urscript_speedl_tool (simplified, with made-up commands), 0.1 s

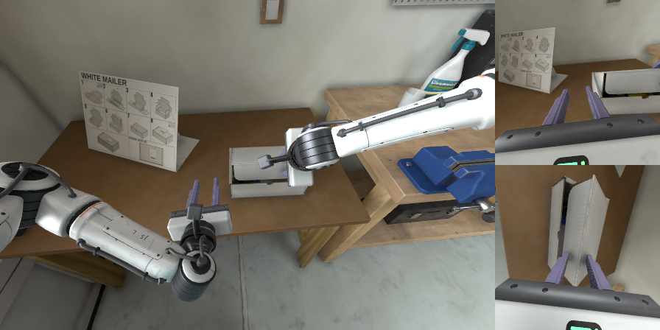R 113 441 387, -2 82 58, -5 -58 81, 43. L -115 451 321, -10 31 95, 99 -6 12, 44. Base. Head 0 49. Camera 574, 0 75 66, 100 0 0

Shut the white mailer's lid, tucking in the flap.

right: speedl(in_tool([0.008, -0.063, 0.027, -0.34, -0.02, -0.03]), a=5)
right: rq_move(140)
left: speedl(in_tool([0.000, 0.000, 0.000, 0.00, 0.00, 0.00]), a=5)
left: rq_move(168)
set_base([0.000, 0.000, 0.00])
set_head([0.00, 0.00])
